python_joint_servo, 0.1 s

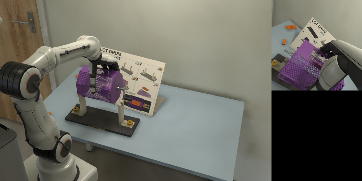R joints -12 -20 127 -10 43 -14, 495 116 257, 0 -2 -100, 97 25 -1, 136, tips 21 -17 174, 30 153 173, 6 151 177, -17 151 172, -39 145 147. Torso joints 414. Base. Camera -487 -734 1116, 68 45 -58, 56 -83 1
arm.servo_j([-0.208, -0.355, 2.218, -0.173, 0.744, -0.250])
arm.gripper.move(0.136)
arm.move_thumb(0.021, -0.017, 0.174)
arm.move_index(0.030, 0.153, 0.173)
arm.move_middle(0.006, 0.151, 0.177)
arm.move_ring(-0.017, 0.151, 0.172)
arm.move_little(-0.039, 0.145, 0.147)
torso.move(0.414)
base.move(0.000, 0.000, 0.000)

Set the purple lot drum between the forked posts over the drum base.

arm.servo_j([-0.206, -0.330, 2.287, -0.118, 0.627, -0.233])
arm.gripper.move(0.133)
arm.move_thumb(0.016, 0.009, 0.178)
arm.move_index(0.029, 0.139, 0.177)
arm.move_middle(0.006, 0.137, 0.179)
arm.move_ring(-0.017, 0.142, 0.174)
arm.move_little(-0.040, 0.146, 0.147)
